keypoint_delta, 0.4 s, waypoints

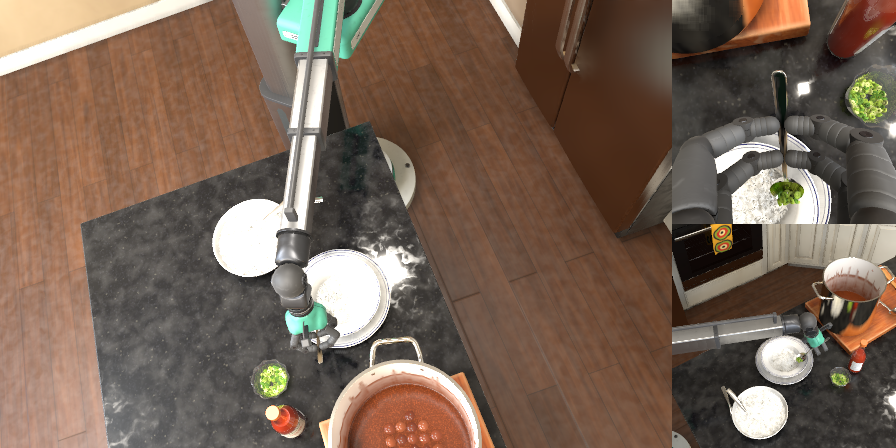R -260 1400 348, 9 94 -32, -98 3 -18, 3, tips 18 -11 130, 18 8 130, -18 8 130, -18 -9 131. Camera 1526, -14 90 42, 99 15 0

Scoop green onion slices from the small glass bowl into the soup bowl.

R535486570521475454531474451t500505496i500491495m500490494r500509496
